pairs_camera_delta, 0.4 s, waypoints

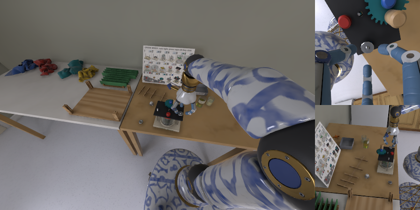R 130 24 557, 0 63 77, 92 -30 25, 44, tips 0 -30 146, 26 15 147, -26 15 147. Base. Camera 624, 0 -63 -77

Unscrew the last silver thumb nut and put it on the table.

position x=-1 y=+17 z=+23 grip=-8 thumb thumb_x=+0 thumb_y=+1 thumb_z=+0 index index_x=-2 index_y=-1 index_z=+0 middle middle_x=+2 middle_y=-1 middle_z=+0
